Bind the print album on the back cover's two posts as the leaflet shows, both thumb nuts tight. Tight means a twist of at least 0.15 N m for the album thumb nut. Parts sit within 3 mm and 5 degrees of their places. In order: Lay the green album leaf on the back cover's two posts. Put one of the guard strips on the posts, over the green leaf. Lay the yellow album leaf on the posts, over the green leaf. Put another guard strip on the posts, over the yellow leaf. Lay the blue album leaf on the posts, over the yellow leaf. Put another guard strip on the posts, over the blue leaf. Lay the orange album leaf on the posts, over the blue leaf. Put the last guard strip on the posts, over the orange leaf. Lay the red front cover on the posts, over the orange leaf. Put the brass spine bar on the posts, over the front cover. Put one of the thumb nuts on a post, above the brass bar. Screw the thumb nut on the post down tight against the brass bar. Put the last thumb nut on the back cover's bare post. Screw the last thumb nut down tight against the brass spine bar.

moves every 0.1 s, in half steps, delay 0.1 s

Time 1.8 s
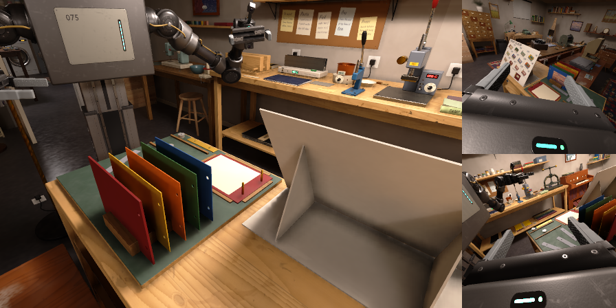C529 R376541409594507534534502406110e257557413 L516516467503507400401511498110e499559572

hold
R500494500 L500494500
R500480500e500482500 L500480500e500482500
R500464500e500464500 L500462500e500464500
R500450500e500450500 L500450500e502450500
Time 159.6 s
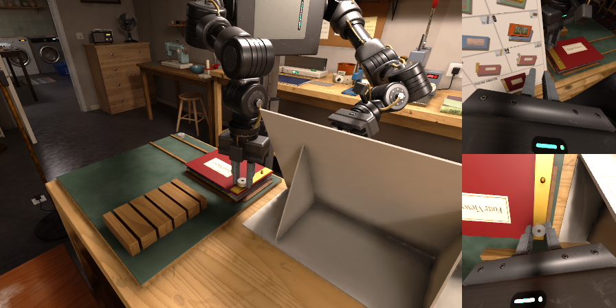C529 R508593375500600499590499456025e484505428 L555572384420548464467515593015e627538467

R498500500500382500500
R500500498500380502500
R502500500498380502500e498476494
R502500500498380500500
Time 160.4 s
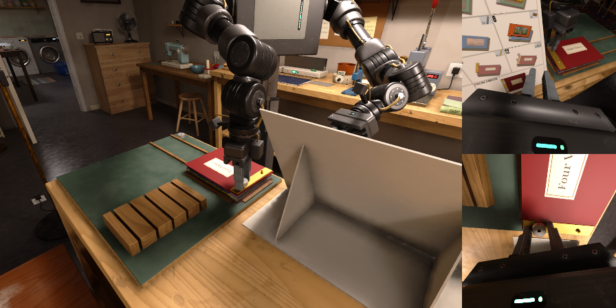C529 R508593375501600499542500591032e483498427 L554572384420548464467515593015e627538467

R500500500498382502500e498494500
R500500502500380502500
R498500500500382502500e502500502
R500498500500380502500e502502502
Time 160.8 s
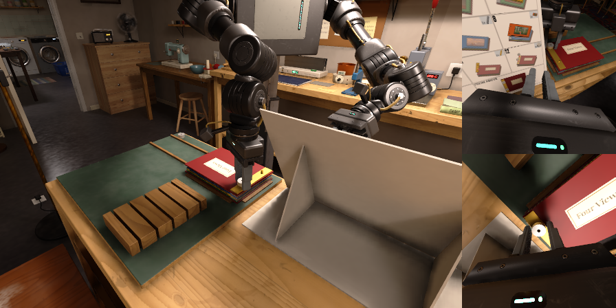C529 R508593375501600499454501589032e483496427 L555572384420548464467515593015e627538467

R502500500498382500500e494504500
R500500500498380500500e494500498
R500500500500380502500e502500502
R500498500500380502500e504502502
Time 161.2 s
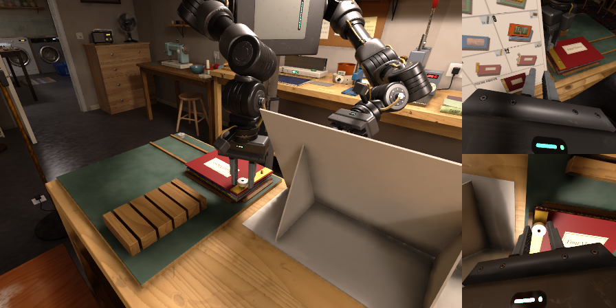C529 R508593375501600499404501527032e482496426 L555572384420548464467515593015e627538467

R502498500500394502483
R500498500500472500500e498508504
R500502502500554498500
R498502502500606498500
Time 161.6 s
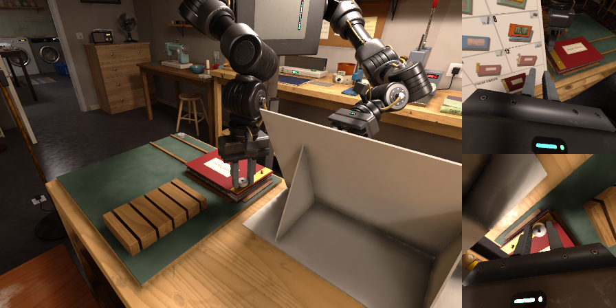C529 R508593375500600499406500467025e483496427 L555572383420548464467515593015e627538467

R498502502500620498500
R500502502502622498500
R500502502502622498500
R500502502500622498500
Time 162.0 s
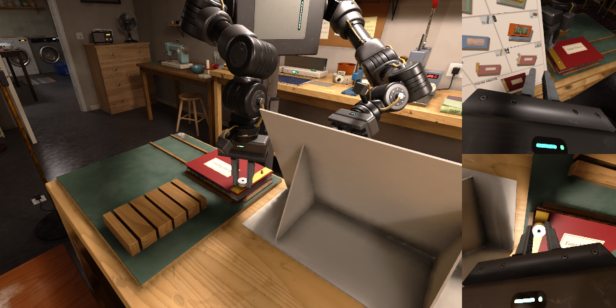C529 R508593375501600499405501531024e483501427 L555572383420548464467515593015e627538467

R500502502500622498500e498512500
R500502500500620496500
R500502500500620496500e498504498
R500502500500620498500
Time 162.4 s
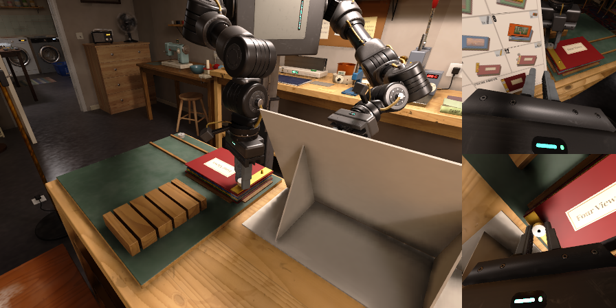C529 R508593375500600499459501591024e483504427 L555572383420548464467515593015e627538467

R500502500500620498500e498498498
R500502500500620498500
R500502500502620498500e502494500
R500502500502620498500
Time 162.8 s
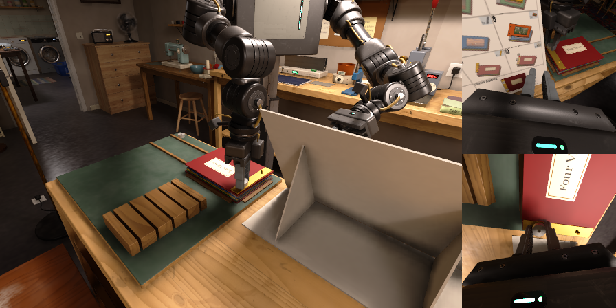C529 R508593375501600499538501592024e483504427 L555572384420548464467515593015e627538467

R500502498500620498500e500498500
R500502498500620498500
R500502498500620498500e498498502
R500502498500618498500
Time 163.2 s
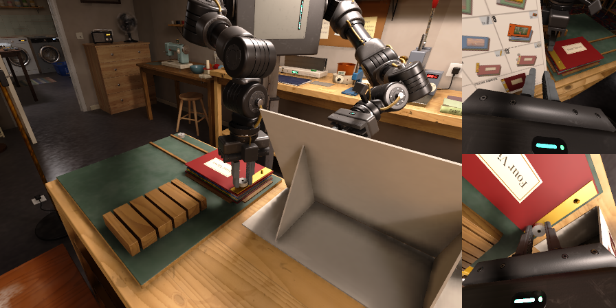C529 R508593375500600499597500525024e483504427 L555572384420548464467515593015e627538467

R498502498500612498500
R498502498500576498500
hold
hold
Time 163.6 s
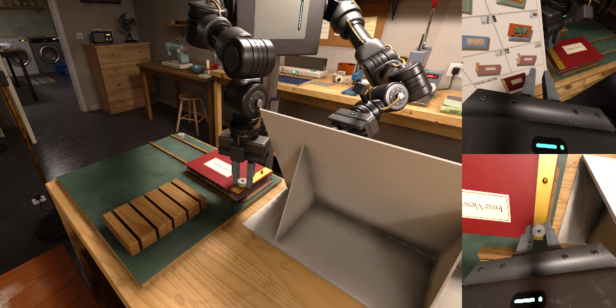C529 R508593375500600499590500456024e484506428 L555572384420548464467515593015e627538467

hold
R498502498498454498510
R498502498498408500507e486484497
R498502498498382500500
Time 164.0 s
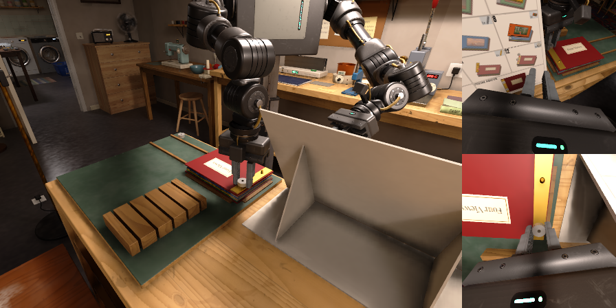C529 R508593375500600499592499461024e484505428 L555572384420548464467515593015e627538467

R502500500500378500500
R502498500500378502500
R502498502500380502500
R500498502498380502500e496472494
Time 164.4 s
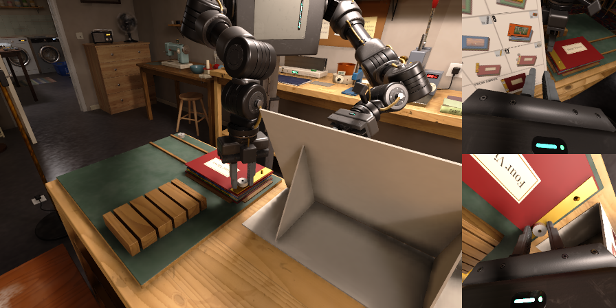C529 R508593375501600499595499531031e483502427 L554572383420548464467515593015e627538467

R500500500498382500500
R500500500500382500500
R500500500500382502500
R500498500498380502500e498490498
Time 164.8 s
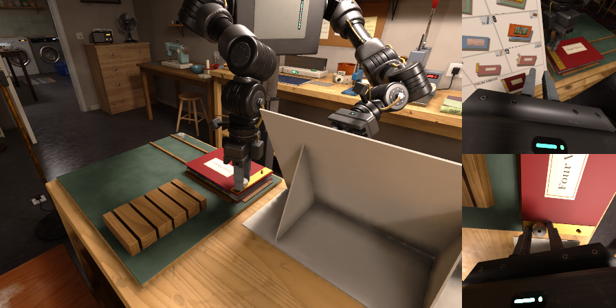C529 R508593375501600499533500594031e483497427 L554572384420548464467515593015e627538467

R500498500498380502500e496498500
R500500502500380502500e500504502
R500500500500380502500e502502502
R500500500500380500500e500502502
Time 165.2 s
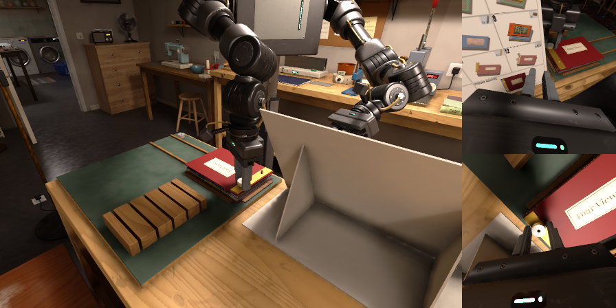C529 R508593375501600499463501593031e483496427 L555572384420548464467515593015e627538467

R500500500498380500500e496500498
R500498500498382500500e496498500
R500502502498380502500e500502498
R500500500498380502500
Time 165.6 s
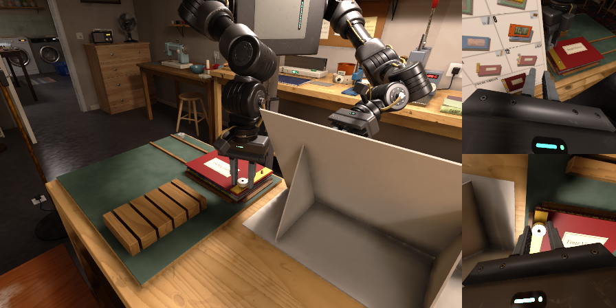C529 R508593375501600499404501527031e483496427 L555572383420548464467515593015e627538467

R500498498498394502484e500498498
R500498500500472500500
R500500500500556500500
R500500502502606498500
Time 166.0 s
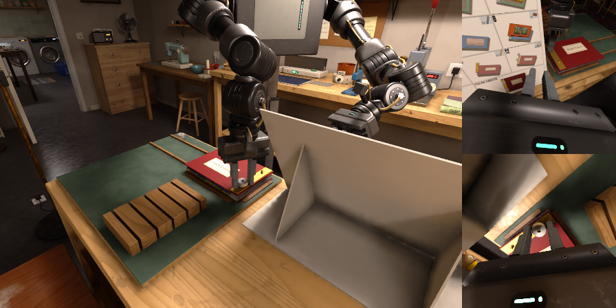C529 R508593375501600499407500464031e483496427 L555572384420548464467515593015e627538467

R500502500502618498500
R500502500502622498500
R500502500500622498500
R500502500500620498500
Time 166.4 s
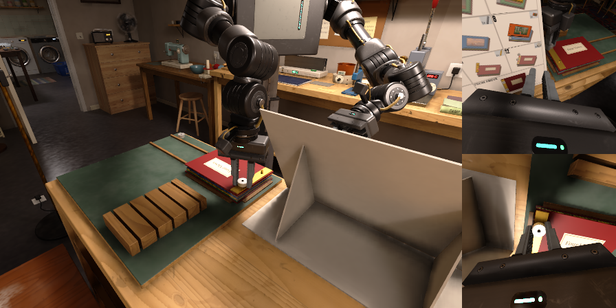C529 R508593375501600499405501531025e483501427 L555572384420548464467515593015e627538467

R500502500500620498500
R500502500500620498500e498508502
R500502500500620498500
R500502500500620498500e496498502
